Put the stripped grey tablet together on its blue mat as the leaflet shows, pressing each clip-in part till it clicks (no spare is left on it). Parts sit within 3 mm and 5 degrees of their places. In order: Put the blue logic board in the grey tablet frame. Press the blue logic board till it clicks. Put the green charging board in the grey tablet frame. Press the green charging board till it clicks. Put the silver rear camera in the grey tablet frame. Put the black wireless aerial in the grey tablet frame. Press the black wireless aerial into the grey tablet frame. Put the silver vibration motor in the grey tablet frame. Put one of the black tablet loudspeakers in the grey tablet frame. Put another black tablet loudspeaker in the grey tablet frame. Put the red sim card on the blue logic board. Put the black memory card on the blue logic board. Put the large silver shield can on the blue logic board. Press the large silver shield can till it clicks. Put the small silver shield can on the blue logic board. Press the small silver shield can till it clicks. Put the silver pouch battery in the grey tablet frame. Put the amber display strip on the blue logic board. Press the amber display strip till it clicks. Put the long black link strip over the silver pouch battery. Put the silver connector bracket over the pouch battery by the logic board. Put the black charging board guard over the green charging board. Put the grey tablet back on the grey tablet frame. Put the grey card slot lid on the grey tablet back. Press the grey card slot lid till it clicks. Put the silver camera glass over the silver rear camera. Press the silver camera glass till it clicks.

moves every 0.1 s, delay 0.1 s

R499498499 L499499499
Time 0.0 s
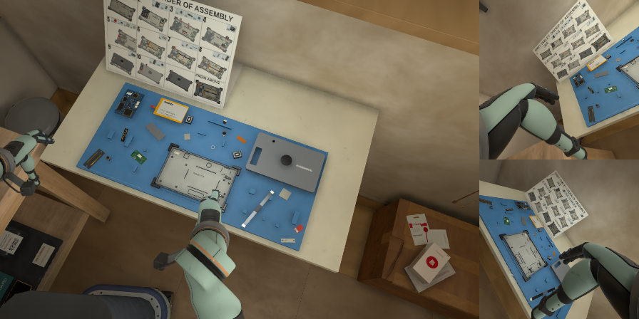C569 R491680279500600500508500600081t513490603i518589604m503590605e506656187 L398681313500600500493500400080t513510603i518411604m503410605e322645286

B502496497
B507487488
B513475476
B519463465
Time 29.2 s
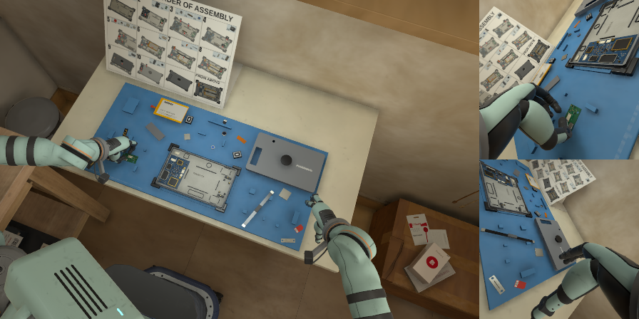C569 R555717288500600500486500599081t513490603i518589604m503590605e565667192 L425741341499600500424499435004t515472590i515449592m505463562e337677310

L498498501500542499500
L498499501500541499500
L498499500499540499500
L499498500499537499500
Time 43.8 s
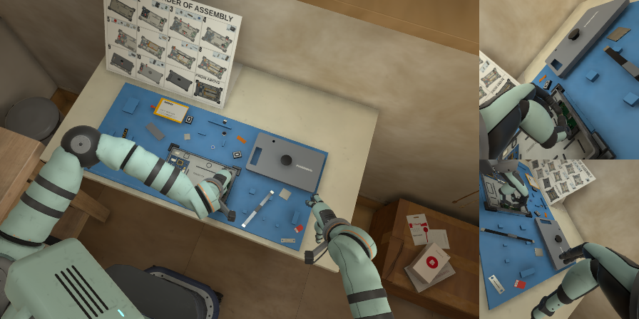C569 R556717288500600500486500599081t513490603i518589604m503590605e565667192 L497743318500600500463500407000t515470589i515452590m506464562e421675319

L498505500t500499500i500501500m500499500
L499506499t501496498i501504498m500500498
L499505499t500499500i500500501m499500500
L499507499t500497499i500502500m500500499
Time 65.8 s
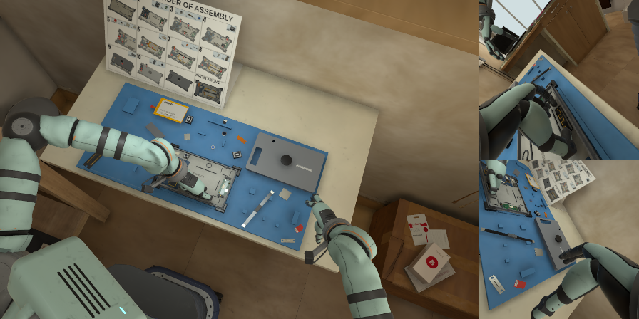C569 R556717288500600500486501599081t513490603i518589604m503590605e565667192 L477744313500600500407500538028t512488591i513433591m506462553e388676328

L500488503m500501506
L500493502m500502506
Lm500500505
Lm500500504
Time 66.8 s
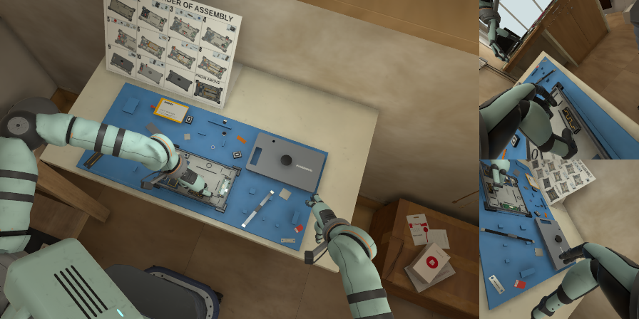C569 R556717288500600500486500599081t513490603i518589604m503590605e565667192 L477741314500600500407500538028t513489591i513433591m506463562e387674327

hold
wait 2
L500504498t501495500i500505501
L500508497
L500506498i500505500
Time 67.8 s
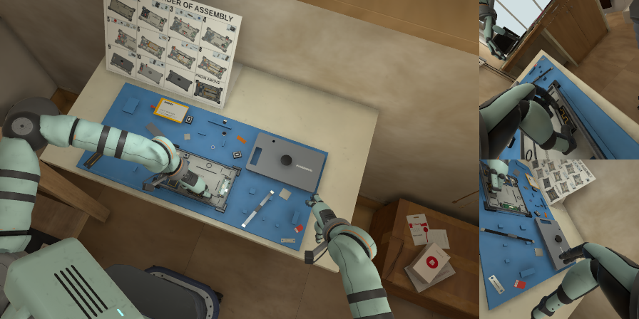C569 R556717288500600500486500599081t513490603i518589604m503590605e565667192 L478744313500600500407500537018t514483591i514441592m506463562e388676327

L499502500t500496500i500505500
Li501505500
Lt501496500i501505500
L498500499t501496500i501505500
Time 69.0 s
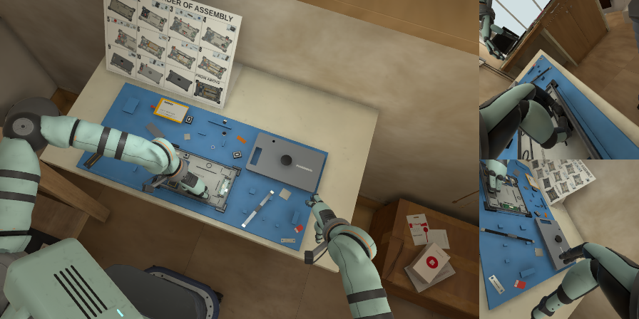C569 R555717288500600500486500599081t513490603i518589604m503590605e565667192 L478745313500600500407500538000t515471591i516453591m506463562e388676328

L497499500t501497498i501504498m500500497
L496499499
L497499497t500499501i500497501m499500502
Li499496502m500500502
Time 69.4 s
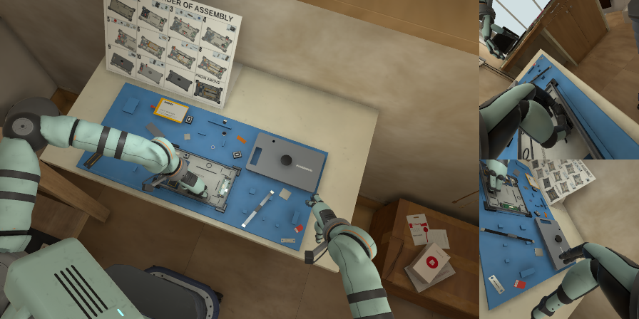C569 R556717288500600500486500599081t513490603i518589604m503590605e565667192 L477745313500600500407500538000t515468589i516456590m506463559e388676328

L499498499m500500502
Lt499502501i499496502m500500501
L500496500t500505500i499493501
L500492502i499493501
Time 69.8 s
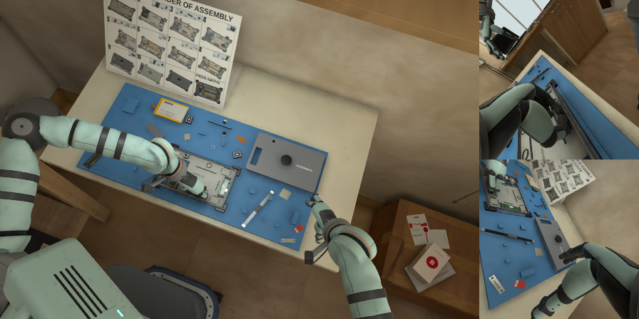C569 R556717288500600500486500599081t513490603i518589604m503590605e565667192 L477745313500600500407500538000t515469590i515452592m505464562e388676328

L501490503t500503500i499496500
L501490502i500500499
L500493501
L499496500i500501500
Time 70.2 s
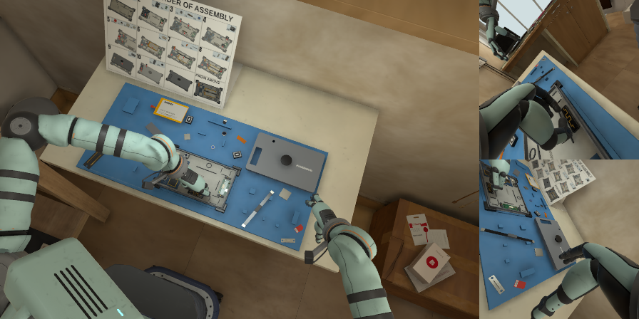C569 R556717288500600500486500599081t513490603i518589604m503590605e565667192 L478742314500600500407500538005t515473590i515447592m505464562e388675327

hold
hold
L501495506t500502500i500499500
L503492515
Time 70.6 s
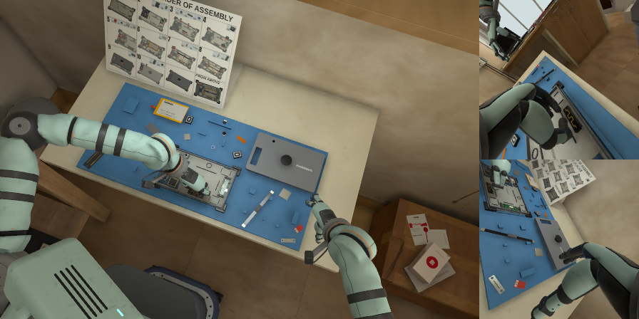C569 R556717288500600500486500599081t513490603i518589604m503590605e565667192 L478741315500600500407500538005t515473590i515448592m505464562e388675327

L507494529t500501500
L511497541
L513499547
L513499549500499499500e524515499
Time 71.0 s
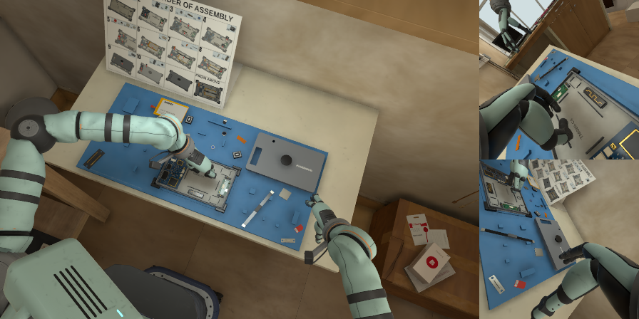C569 R555717288500600500486500599081t513490603i518589604m503590605e565667192 L482739329499600500407500538006t515474590i515447592m505464562e391679328

L512499548
L512499544
L508503530e527520495
L503506515e516516496
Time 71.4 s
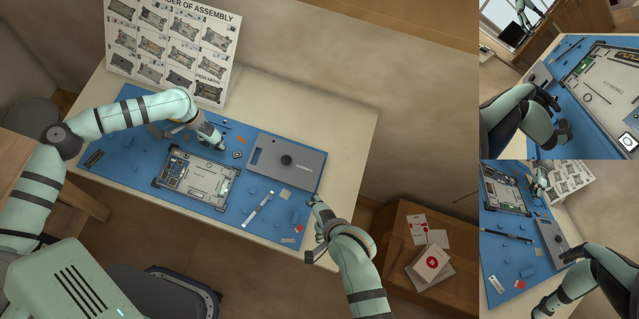C569 R556717288500600500486501599081t513490603i518589604m503590605e565667192 L489739349500600499407501537006t515474590i515447592m505464562e403686327

L500504506
hold
hold
L499499499
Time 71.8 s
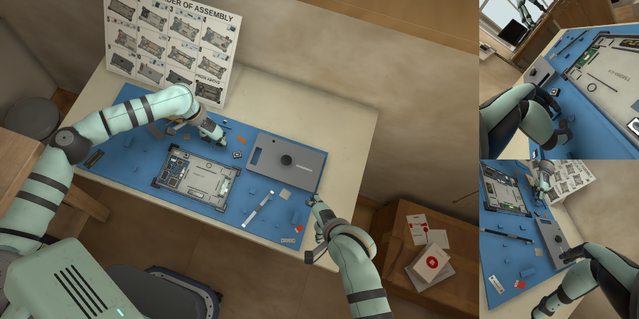C569 R555717288500600500486500599081t513490603i518589604m503590605e565666192 L489741352500600500407500537006t515474590i515447592m505464562e406690326

L499500499
L498504496
L497509494501500500500
L498510496
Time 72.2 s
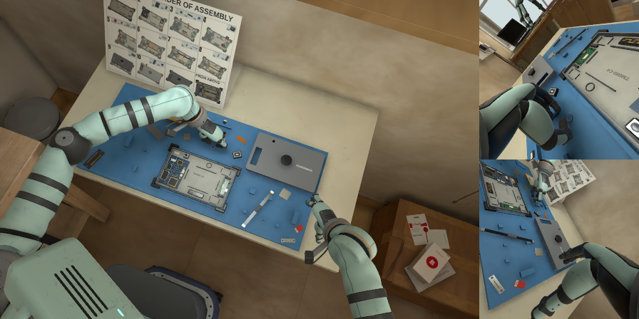C569 R556717288500600500486500599081t513490603i518589604m503590605e565667192 L489743351500600500407500537006t515474590i515447592m505464562e406691326

L498508498
L498504499
hold
hold
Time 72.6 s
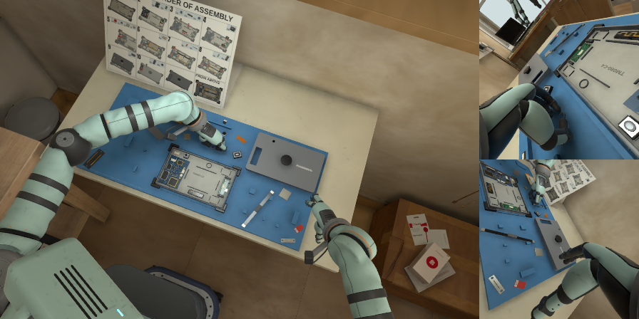C569 R556717288500600500486500599081t513490603i518589604m503590605e565667192 L489747351500600501407500537006t515474590i515447591m505464562e405693326

Lt500497500i500503500
Lt500495500i500505500
hold
Li501505500
Lt500501499i500501499
L499499499t500500498i500502498m500500498
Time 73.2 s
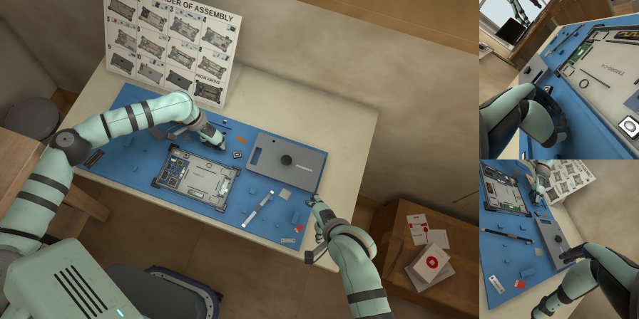C569 R556717288500600500486500599081t513490603i518589604m503590605e565667192 L489746351500600500407500537001t515471591i515450592m505464562e405693326

Lm500500497
L499496499t500497499i500503499
L498493499i500502500m500500497
L498491499
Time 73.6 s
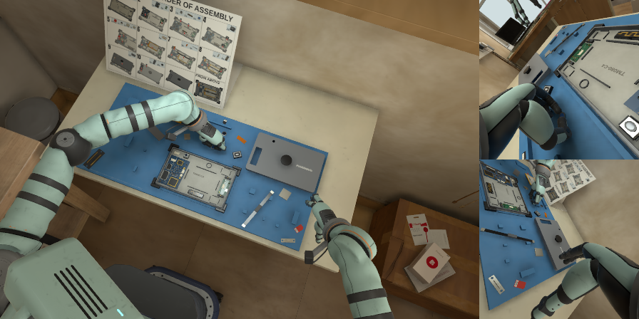C569 R556717288500600500486501599081t513490603i518589604m503590605e565667192 L489746351500600500407500537001t514472589i515451591m505464560e405693326

L499491499m500500498
hold
Lt501498499m500500499
L498498499
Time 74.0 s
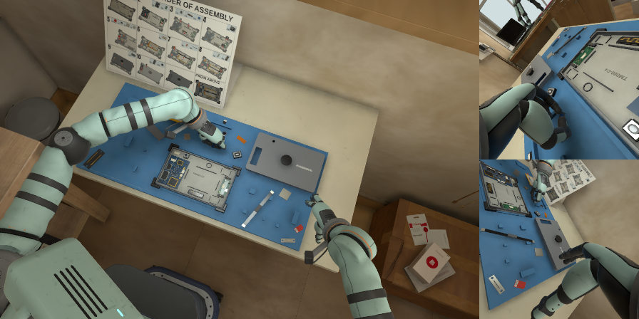C569 R556717288500600500486500599081t513490603i518589604m503590605e565667192 L489744351500600501407500537001t514471590i515451591m505463557e405691326

hold
L498498498
L498495495
L497492491
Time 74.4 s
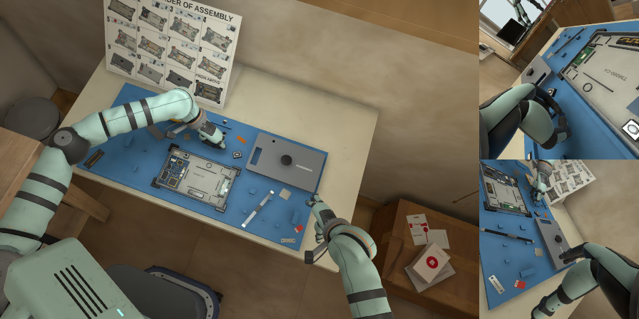C569 R556717288500600500486500599081t513490603i518589604m503590605e565667192 L489743350500600501407500537001t515471590i515451591m505463557e405691326

L496493482
L495496474
L494498471499500500500e486492502
L494500473
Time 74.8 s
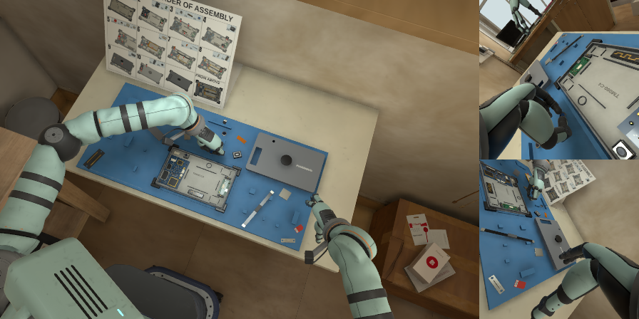C569 R556717288500600500486500599081t513490603i518589604m503590605e565667192 L488742343500600501407500537001t515471590i515451591m505463557e400689327

L496504483
L498506492
hold
L499500499t500498500
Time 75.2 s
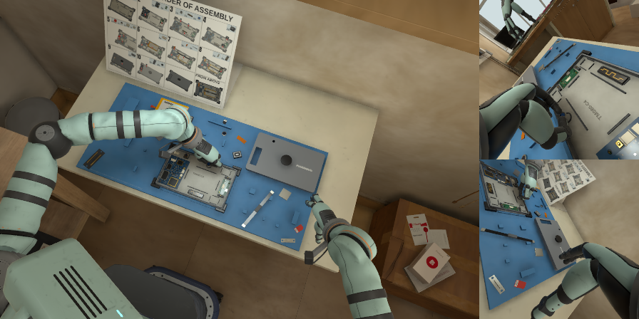C569 R556717288500600500486500599081t513490603i518589604m503590605e565667192 L486744335500600500407500537001t515471590i515451591m505463557e396687328

hold
L498499499
hold
L498501500
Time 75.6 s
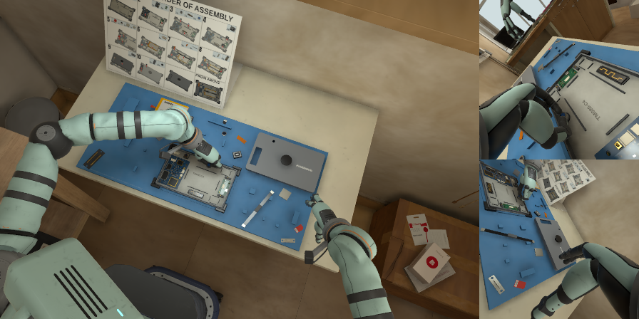C569 R556717288500600500486500599081t513490603i518589604m503590605e565667192 L486744335500600500407500537001t515471590i515451591m505463557e396687328

L499503500
L499502500
hold
Lt500499500i500501500
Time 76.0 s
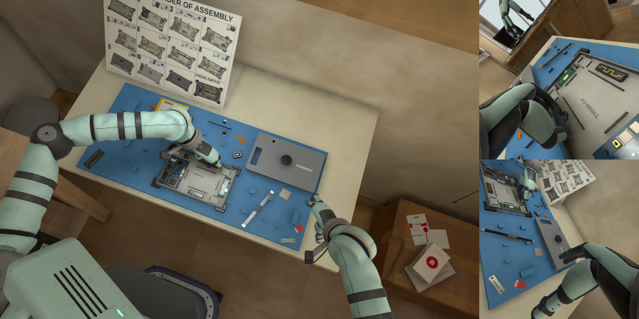C569 R556717288500600500486500599081t513490603i518589604m503590605e565667192 L486745336500600500407500537001t515471590i515451591m505463557e396688328

Lt500501500i500499500
Lt500502500i500498500
Lt500503500i500497500
Lt500502500
hold
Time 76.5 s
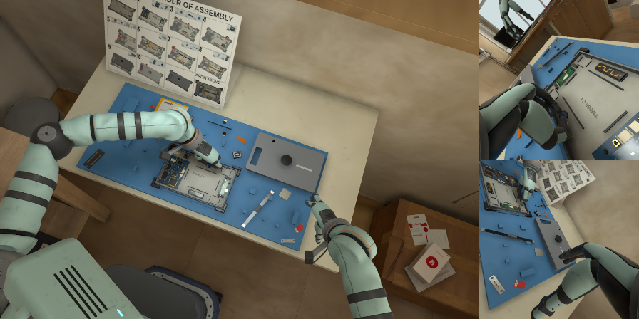C569 R556717288500600500486500599081t513490603i518589604m503590605e565667192 L486745336500600500407500537004t515473591i515449591m505463557e396688328

hold
hold
L499494499m500500502
L499490499m500500504
L499488501m500500504
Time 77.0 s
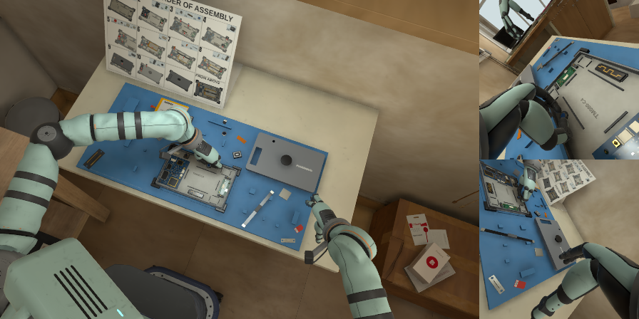C569 R556717288500600500486500599081t513490603i518589604m503590605e565667192 L486745336500600500407500537005t515473591i515448591m505464557e396688328

L500488503i500499500m500500503
L500492502m500500502
hold
hold
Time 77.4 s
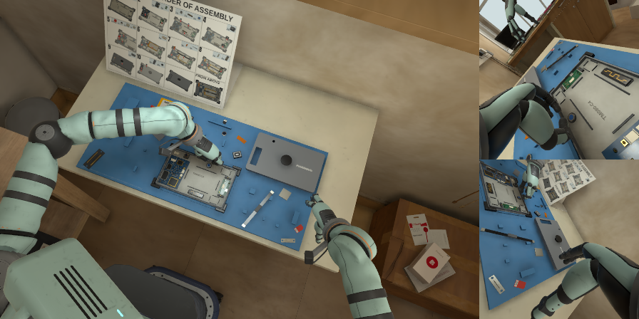C569 R556717288500600500486500599081t513490603i518589604m503590605e565667192 L487741337500600500407500537005t515474591i515448592m505464562e397686328

L497494503500495500500t499503500i499497500
L494490508500489500500t499508500i499492500
L489492516501479500500i499493500
L485496525501468500500e484477499
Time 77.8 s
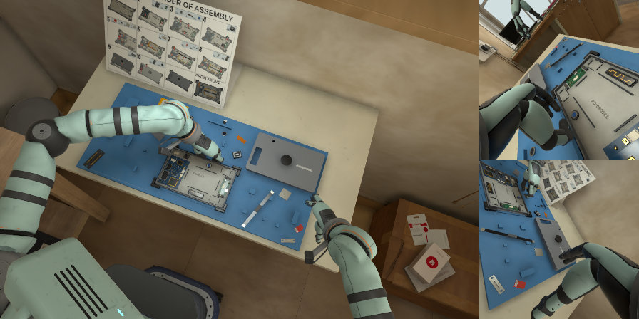C569 R556717288500600500486500599081t513490603i518589604m503590605e565667192 L486739339500600500404500529010t514476591i515444592m505464562e395684328

L483498529500462500500e489470497
L481498531500460500500
L481498531500459500500
L482498531501458500500
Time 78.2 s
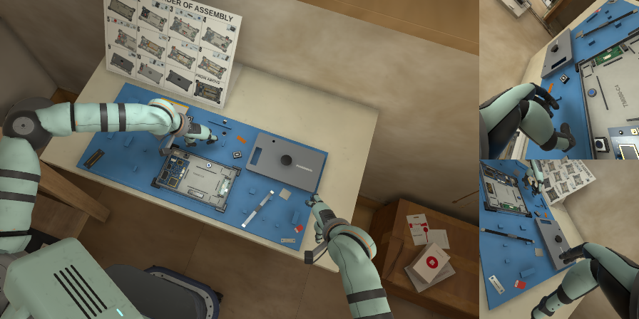C569 R555717288500600500486500599081t513490603i518589604m503590605e565667192 L478738353500600500405499468017t514481591i514440592m505464562e390668326

L482498531501458500500
L482498531501459500500
L483498530501461501500
L485499527501466501500
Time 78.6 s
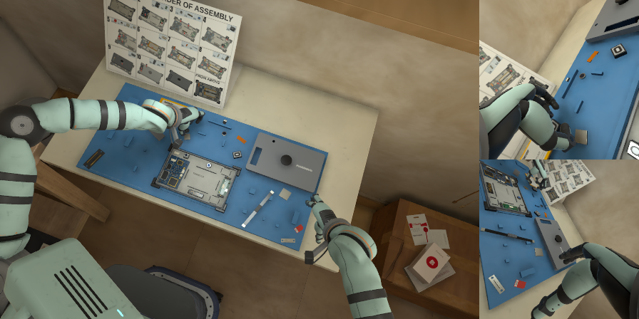C569 R556717288500600500486500599081t513490603i518589604m503590605e565667192 L471738367500600499442500418017t514481591i514440592m505464562e396660323

L489502518501476500500e519499497
L493506509501487500500e515503499
L497504503501495501500e507505500
hold
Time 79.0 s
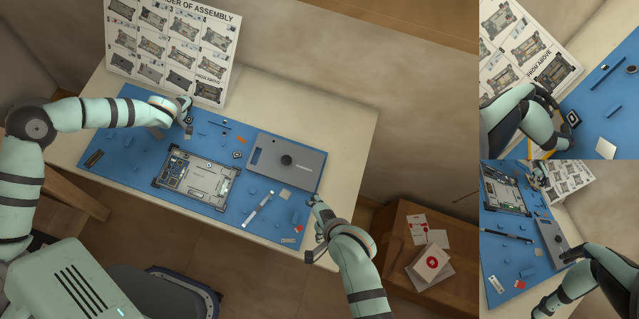C569 R556717288500600500486501599081t513490603i518589604m503590605e565667192 L468740374501600500469500405017t514481591i514440592m505464562e401660322

hold
hold
L501505498500499500500
L503512497
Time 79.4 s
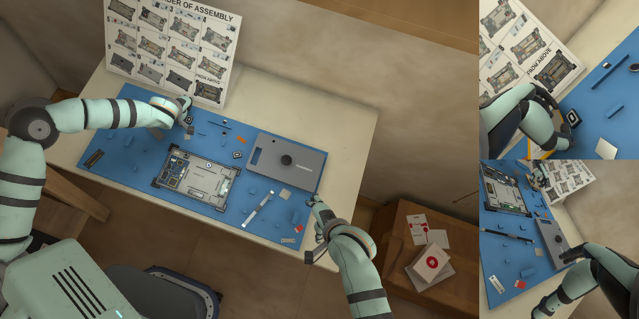C569 R555717288500600500486500599081t513490603i518589604m503590605e565666192 L468740374500600500470500405017t514481591i514440592m505464562e402661322

L501513497
L499509498
L499505499
hold
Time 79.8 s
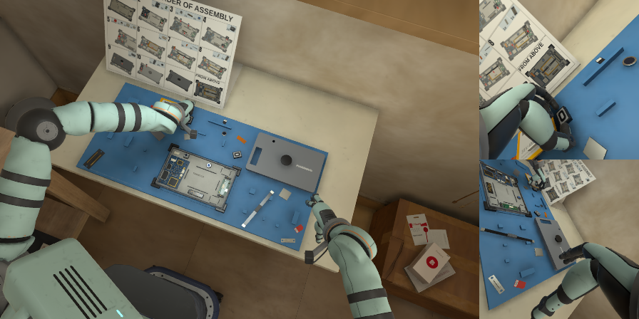C569 R556717288500600500486500599081t513490603i518589604m503590605e565666192 L469746374500600500471500404017t514481591i514440592m505464562e403664323

hold
Lt500497500i500503500
Lt500495500i500505500
L498498499t501495500
Lt500498500
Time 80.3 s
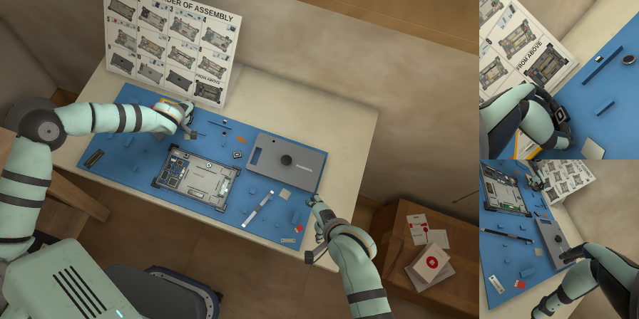C569 R556717288500600500486500599081t513490603i518589604m503590605e565666192 L469746374500600500471500404014t514479591i514442592m505464562e404664323

Lt500499499i500503499
Lt500497498i501506497m500500498
Lt500494497i501508496m500500497
L499496499i501507497
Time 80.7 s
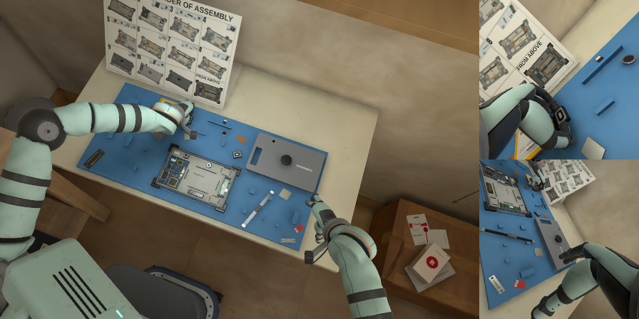C569 R556717288500600500486500599081t513490603i518589604m503590605e565666192 L469746374500600500471500404012t514479590i514444591m505464561e403664323

L499493499t501492497i501508497m500500497
L499492499
L498492499m500500497
L498494500
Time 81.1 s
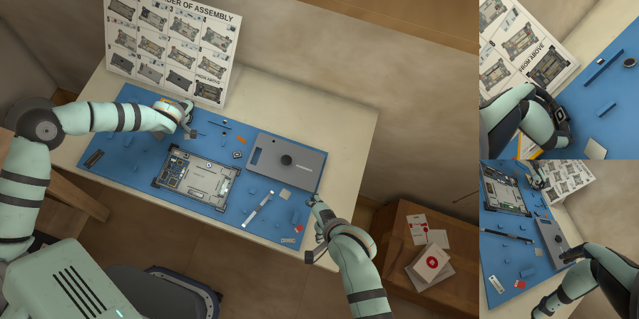C569 R556717288500600500486500599081t513490603i518589604m503590605e565666192 L469744374500600500471500404012t514478590i514444591m505464558e403663322

hold
Lm500500498
hold
L499498498500501500500
L501494496500503500500m500499498
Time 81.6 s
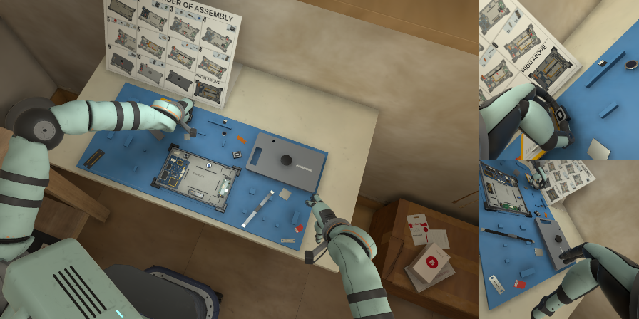C569 R556717288500600500486500599081t513490603i518589604m503590605e565666192 L469743374500600500471500404012t514478590i514444592m505464555e403663322

L504490492500507500500
L508492486500515500500
L513496480500521500500
L515498477500524500500
